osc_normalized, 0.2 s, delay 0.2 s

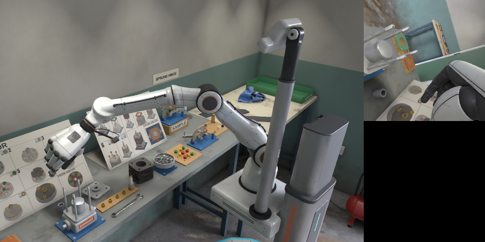R 521 717 161, 44 28 -85, -41 91 9, 26, tips 22 32 177, 22 97 178, 9 62 105, -14 57 94, -31 55 85. Base. Camera -522 1084 875, 64 -63 -43, -68 -73 5

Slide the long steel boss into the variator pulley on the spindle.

[-0.038, 0.013, -0.056, -0.025, 0.063, -0.027, 0.69, -0.005, 0.021, 0.003, 0.000, 0.000, 0.000, 0.000, 0.006, 0.002, 0.000, 0.000, 0.000, 0.000, 0.000, 0.000, 0.000, 0.000, 0.000]
